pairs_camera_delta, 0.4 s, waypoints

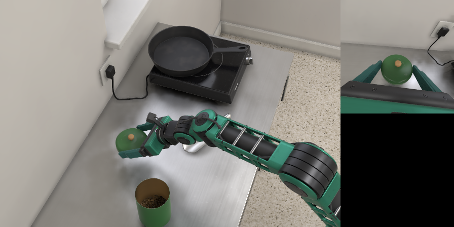R -127 93 1573, -65 16 74, 45 -70 55, 110. Camera 1377, -4 -63 -77

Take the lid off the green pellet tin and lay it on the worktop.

position x=-2 y=+32 z=+59 rotation rx=+0.0 ry=+0.5 rz=+0.8 grip=-11
